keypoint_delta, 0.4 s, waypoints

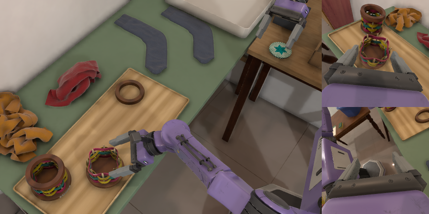R 384 704 768, -42 65 -64, -68 25 69, 94. L -103 901 444, -84 54 -7, -8 0 100, 94. Camera 1796, 3 82 58, 100 -4 0

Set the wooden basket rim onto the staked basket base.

R500500500 L534488547516499522482499543
